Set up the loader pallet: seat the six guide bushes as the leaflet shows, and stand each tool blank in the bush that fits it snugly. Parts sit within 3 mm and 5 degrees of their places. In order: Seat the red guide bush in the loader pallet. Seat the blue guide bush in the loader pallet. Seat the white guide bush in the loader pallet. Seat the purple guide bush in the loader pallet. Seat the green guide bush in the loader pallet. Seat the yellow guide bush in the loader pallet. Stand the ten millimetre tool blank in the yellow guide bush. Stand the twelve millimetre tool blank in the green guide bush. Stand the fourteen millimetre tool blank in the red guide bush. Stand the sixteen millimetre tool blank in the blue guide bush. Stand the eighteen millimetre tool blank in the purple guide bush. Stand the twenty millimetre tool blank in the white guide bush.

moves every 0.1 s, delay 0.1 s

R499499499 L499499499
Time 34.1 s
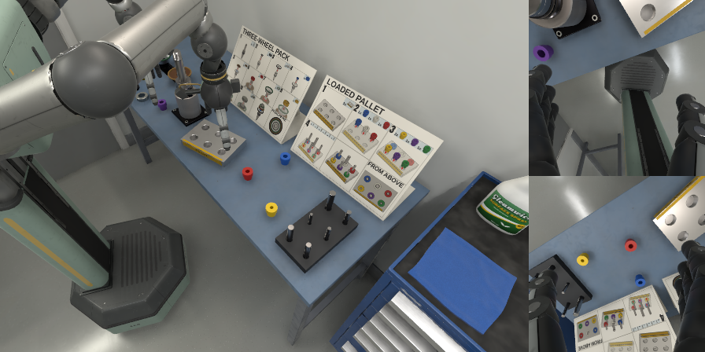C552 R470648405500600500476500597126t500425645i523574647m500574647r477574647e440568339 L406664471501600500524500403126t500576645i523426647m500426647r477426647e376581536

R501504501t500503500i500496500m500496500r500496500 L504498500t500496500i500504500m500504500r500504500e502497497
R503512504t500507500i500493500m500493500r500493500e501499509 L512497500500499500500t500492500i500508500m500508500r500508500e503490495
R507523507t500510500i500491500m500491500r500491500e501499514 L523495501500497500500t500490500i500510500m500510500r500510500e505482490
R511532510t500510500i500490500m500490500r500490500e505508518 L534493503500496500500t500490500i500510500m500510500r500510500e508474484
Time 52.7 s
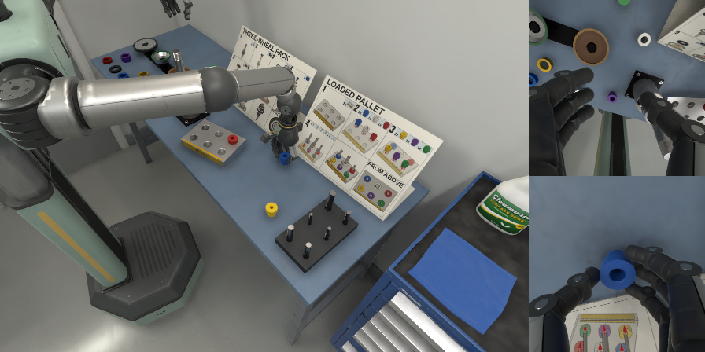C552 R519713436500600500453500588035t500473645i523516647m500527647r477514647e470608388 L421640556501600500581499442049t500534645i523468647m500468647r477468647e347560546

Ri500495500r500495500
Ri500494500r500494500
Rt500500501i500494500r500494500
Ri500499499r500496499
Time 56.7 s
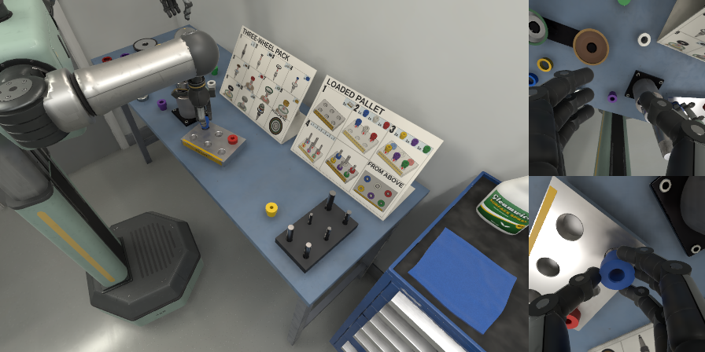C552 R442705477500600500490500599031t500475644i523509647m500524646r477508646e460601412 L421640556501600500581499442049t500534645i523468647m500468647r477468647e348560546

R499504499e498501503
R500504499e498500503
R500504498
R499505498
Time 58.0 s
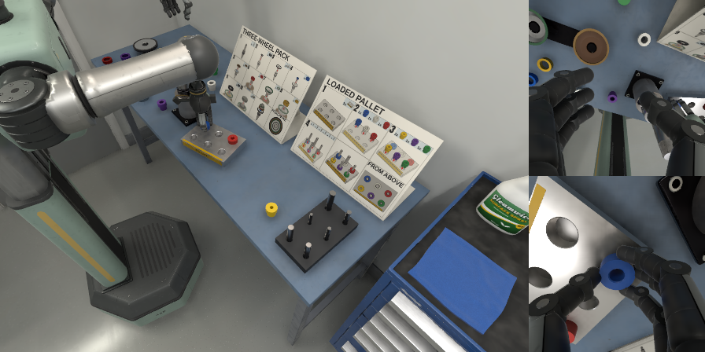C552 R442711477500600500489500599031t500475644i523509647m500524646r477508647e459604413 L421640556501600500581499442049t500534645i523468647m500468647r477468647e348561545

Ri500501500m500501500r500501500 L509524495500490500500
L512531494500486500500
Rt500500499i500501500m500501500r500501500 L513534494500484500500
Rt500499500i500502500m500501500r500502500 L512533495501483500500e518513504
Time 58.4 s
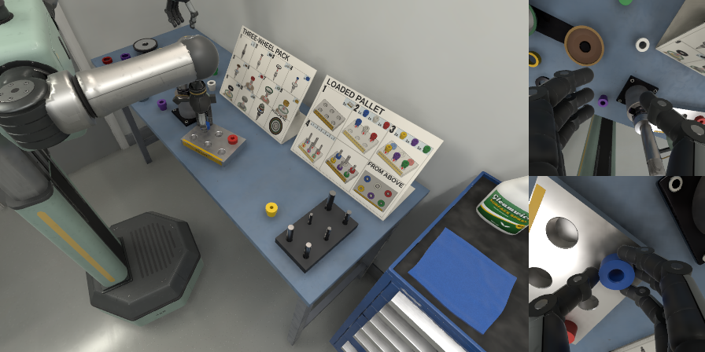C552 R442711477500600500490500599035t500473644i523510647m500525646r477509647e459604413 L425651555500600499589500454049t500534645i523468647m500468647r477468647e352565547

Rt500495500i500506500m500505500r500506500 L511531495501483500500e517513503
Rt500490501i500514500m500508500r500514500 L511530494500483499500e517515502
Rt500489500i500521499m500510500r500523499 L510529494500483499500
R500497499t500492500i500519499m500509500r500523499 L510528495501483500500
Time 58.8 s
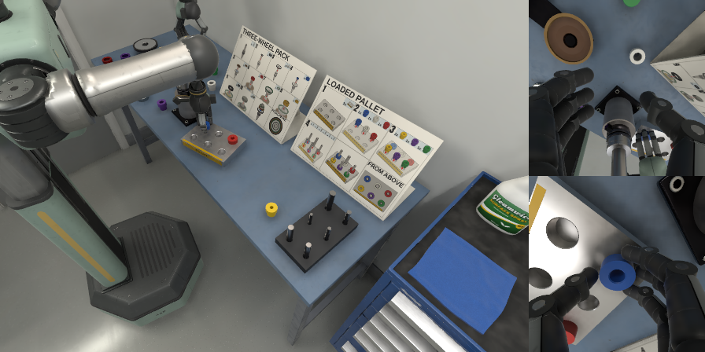C552 R442711476500600500489500599042t500469644i523516647m500529646r477515646e459604413 L430665553500600500598500478049t500534645i523468647m500468647r477468647e359572548

R500491499t500497500i500511500m500504500r500512500 L510527496501483500500
R500482498i500503500m500501500r500503500 L511529495500483499500
R503470493500498500500t500502500m500498500 L509529495500483499500e514528503
R506461487500496500500 L509529495500482500500
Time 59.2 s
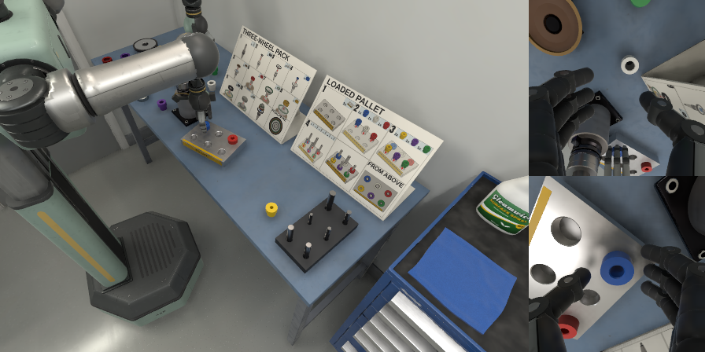C552 R442707476500600500489500599057t500462645i523533646m500537646r477534646e459602413 L435679551500600500600500505049t500534645i523468647m500468647r477468647e366579549

R511459478500495500500t500503500m500497500 L509531496500482500500
R515460470500495500500m500497500e511469470 L509533495501483500500
R518463464499494500500e508462467 L507535495501484500500
R519468462499493500500e507467464 L506533496501486499500
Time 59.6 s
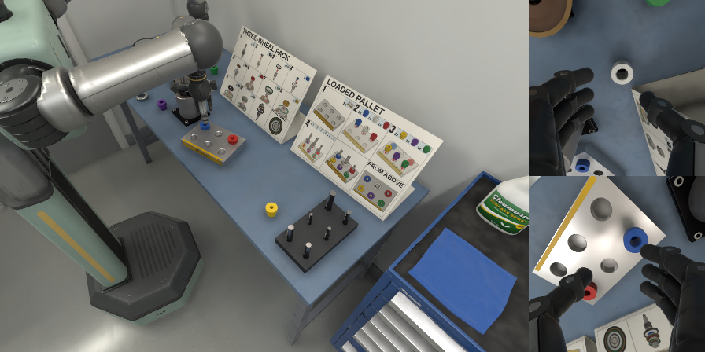C552 R447690468500600501483499598052t500464645i523533646m500534647r477533646e464589401 L440693550499600500595501532049t500534645i523468647m500468647r477468647e372590549

R520470461500493500500e507474459 L503528498501489499500
R520472460500493501500e506479456 L501520499500493500500
R521472457499493501500 L500510499500497500500
R522473456499493500500
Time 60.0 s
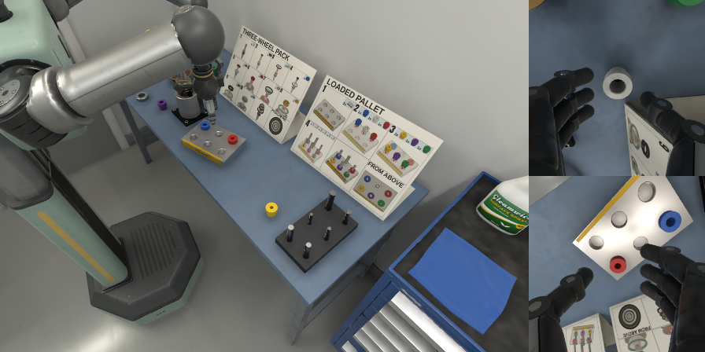C552 R455676451500600501472499596050t500465645i523533646m500533647r477533646e467576383 L442706549499600500588501548049t500534645i523468647m500468647r477468647e377598547

R521475457499492500500
R520475458500492500500e494485459
R521475458500493500500e488477460
R521475458499493500500e486479462
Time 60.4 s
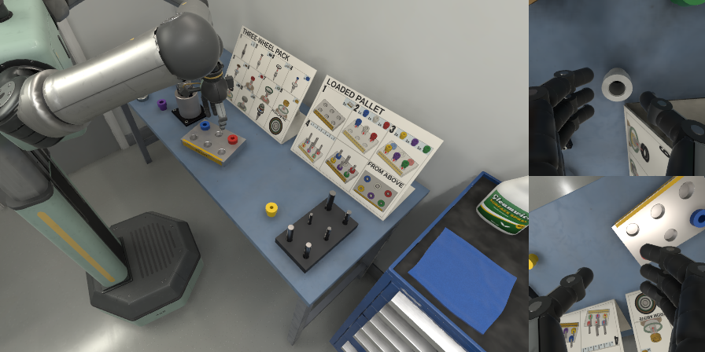C552 R465665432500600501461500592050t500465645i523533646m500533647r477533646e466569361 L442707549500600500588500548049t500534645i523468647m500468647r477468647e377598547

R521474458499493500500e487487462
R521473458499493500500
R521473459499494500500e484488468 L499499499
R521474460500494500500e481485472
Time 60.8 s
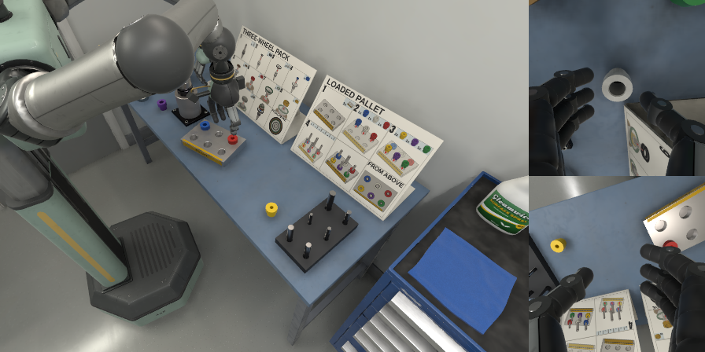C552 R474654413500600500451500587050t500465645i523533646m500533647r477533646e460563343 L442707549500600500588500548049t500534645i523468647m500468647r477468647e377598547

R518475464500495500500e484490476
R515479469499496500500e489496483
R512485476e493498490
R508490484499499499500
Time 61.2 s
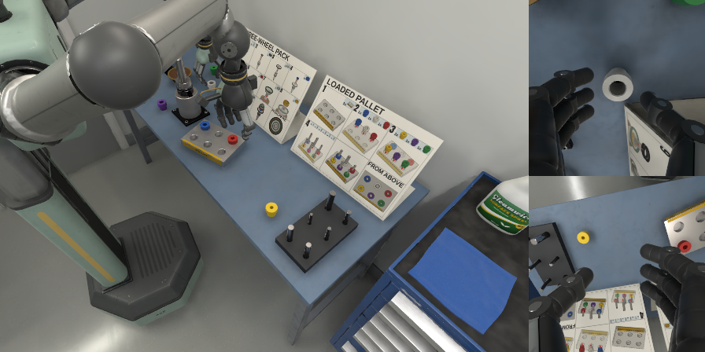C552 R483643397500600501444499583050t500465645i523533646m500533647r477533646e452559331 L442707549500600500588500548049t500534645i523468647m500468647r477468647e377599547

R503495492
hold
hold
hold
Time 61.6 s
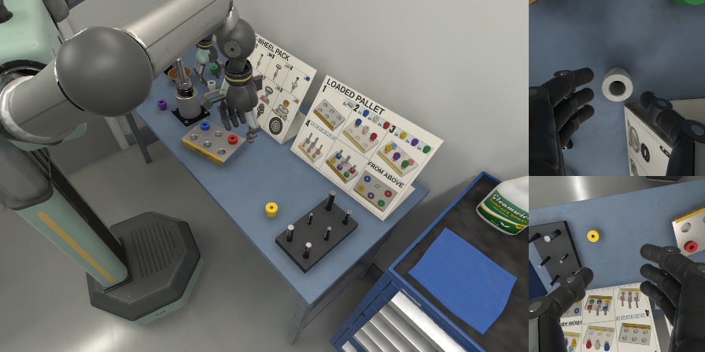C552 R485641393500600500443500582050t500465645i523533646m500533647r477533646e451558328 L442707549500600500588500548049t500534645i523468647m500468647r477468647e377599547

L499499499
R499500500
R498500501 L499499500
hold
hold
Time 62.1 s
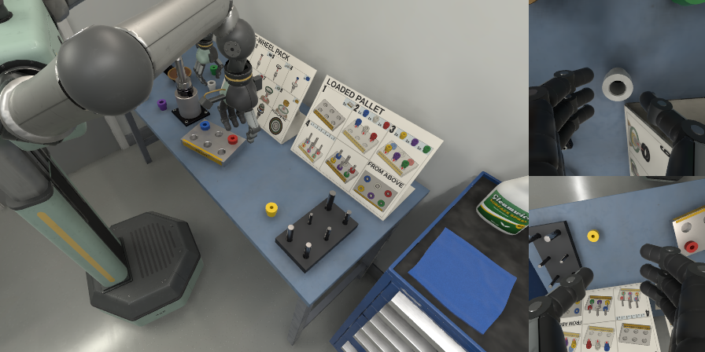C552 R485641393500600500443500582050t500465645i523533646m500533647r477533646e451558328 L442707549500600500588500548049t500534645i523468647m500468647r477468647e377599547

hold
L499507499
L499514499
L499514499
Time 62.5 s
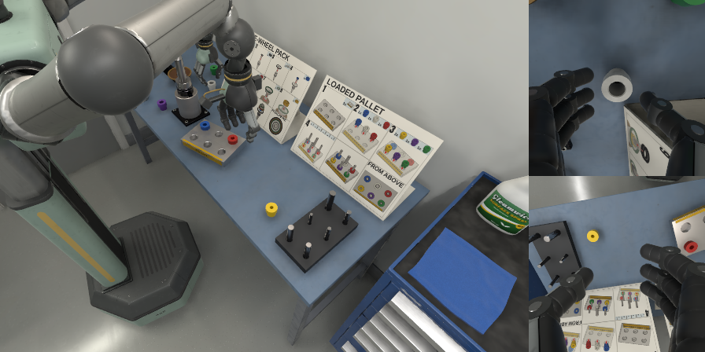C552 R485641394500600500443501582050t500465645i523533646m500533647r477533646e451558329 L442708549500600500588500548049t500534645i523468647m500468647r477468647e377599547

L500510500
R499499499 L499505500
hold
hold
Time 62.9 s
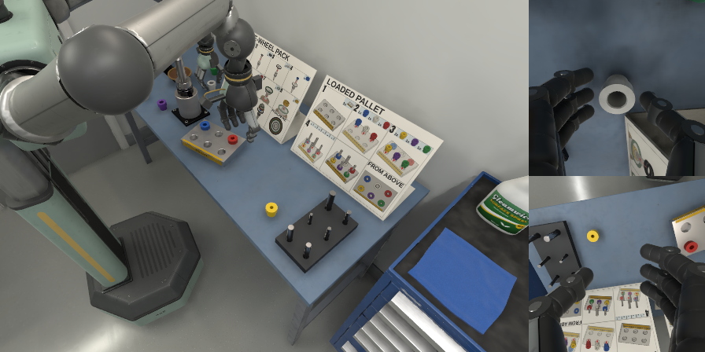C552 R485641394500600500443500582050t500465645i523533646m500533647r477533646e451558328 L442713549499600500588500548049t500534645i523468647m500468647r477468647e378602547

L499499499
Lt500498500i500502500m500502500r500502500
Lt500495500i500505500m500505500r500505500
Lt500495500i500505500m500505500r500505500
Lt500495500i500505500m500505500r500505500
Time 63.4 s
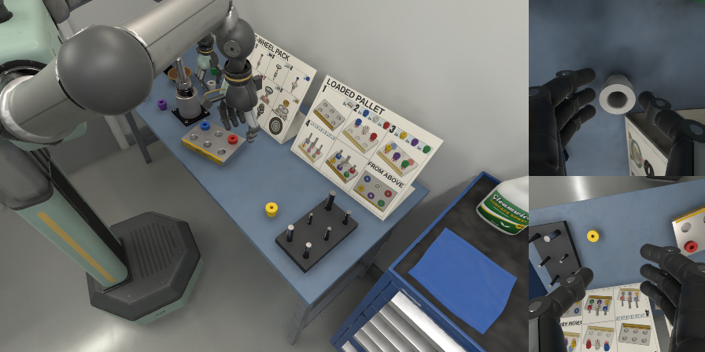C552 R485641393500600500443500582050t500465645i523533646m500533647r477533646e451558328 L442713549500600500588500548043t500532645i523470647m500470647r477470647e378602547

Lt500495500i500505500m500505500r500505500
Lt500495500i500505500m500505500r500505500
Lt500495500i500505500m500505500r500505500
Lt500500499i500505500m500501500r500505500
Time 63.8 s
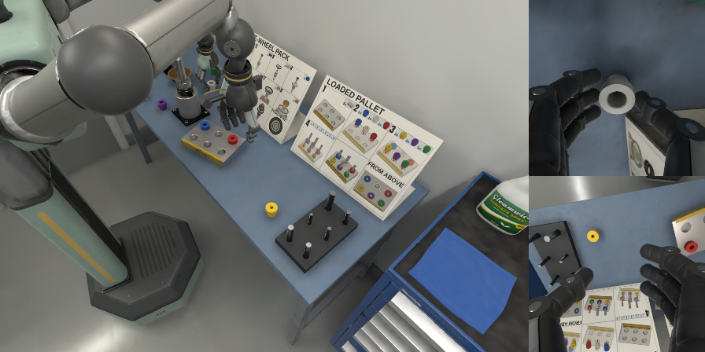C552 R485641393500600500443500582050t500465645i523533646m500533647r477533646e451558328 L442713549500600500588500548034t500527645i523476647m500475647r477476647e378602547

Lt500501500i500505500r500505500
Li500505500r500505500
Li500505500m500500499r500505500
Li500505500r500505500
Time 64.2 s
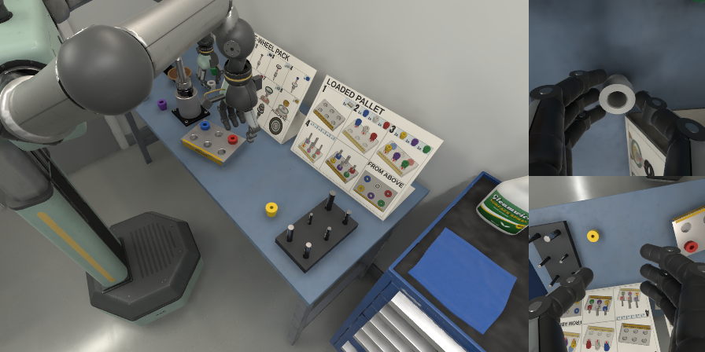C552 R485641393500600500443500582050t500465645i523533646m500533647r477533646e451558328 L442713549500600500588500548036t500528645i523482647m500475647r477482647e378602547

Li500505500r500505500
Li500505500r500505500
Li500505500r500505500
Li500505500r500505500
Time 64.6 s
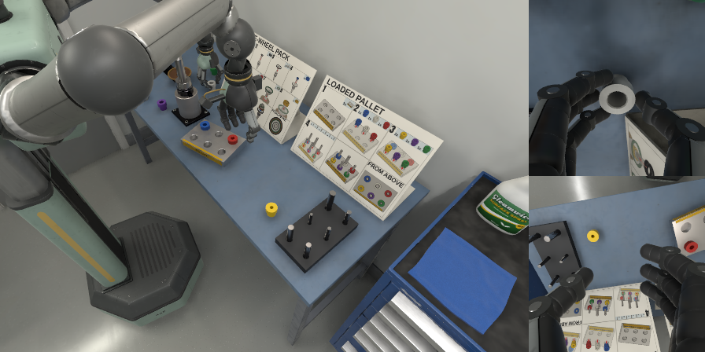C552 R485641393500600500443500582050t500465645i523533646m500533647r477533646e451558328 L442713549500600500588500548036t500528645i523488647m500474646r477488647e378602547

Li500506500r500506500
Li500506500r500500499
Lt500495499i500502499m500501500r500502499
Lt500487496i500504497m500505499r500506497
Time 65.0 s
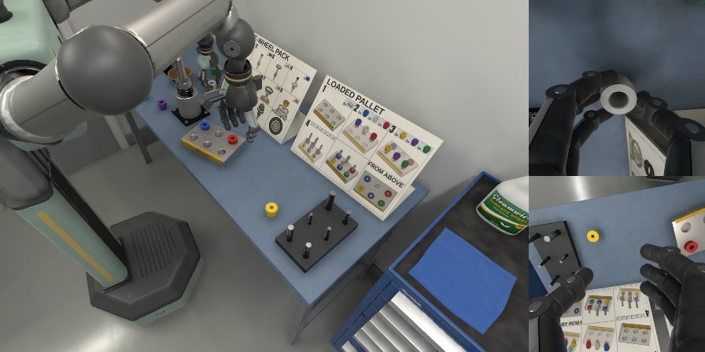C552 R485641393500600500443500582050t500465645i523533646m500533647r477533646e451558328 L442713549500600500588500548037t500529645i523492648m500474646r477490647e378602547

Lt500484495i500505497m500507499r500508497
Li500506497r500508497
L499498500i500507497r500509496
L499491499500499500500m500507498
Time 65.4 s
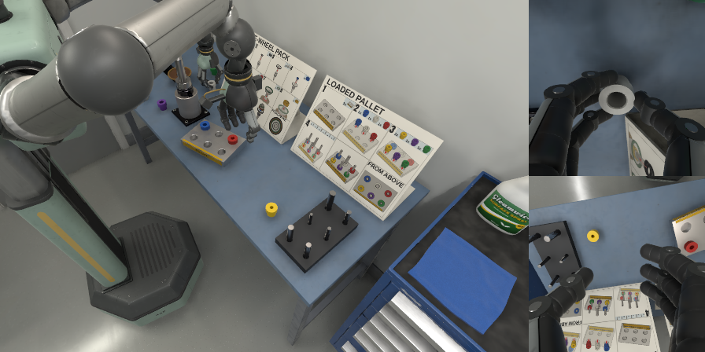C552 R485641393500600500443500582050t500465645i523533646m500533647r477533646e451558328 L442713549500600500588500548032t500526644i523492646m500476646r477490647e378602547

L500482497r500509497
L504472490500498499500
L507467482500497500500
L511467472500496500500
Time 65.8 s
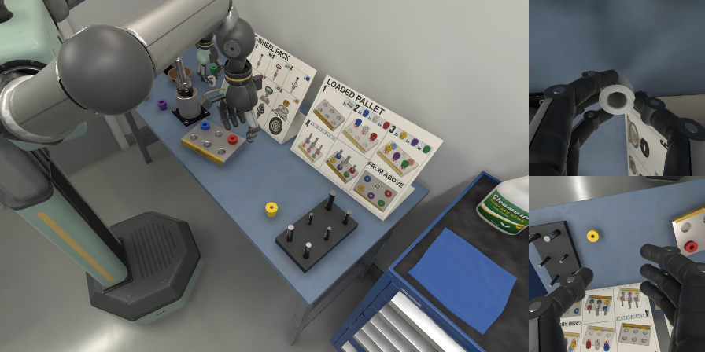C552 R485641394500600500443501582050t500465645i523533646m500533647r477533646e451558328 L443704546500600500586500550032t500526644i523492646m500476646r477491647e377599547

L514471463500495500500e516485489
L515476458500494500500
L515480454500494500500
L513485453500494500500
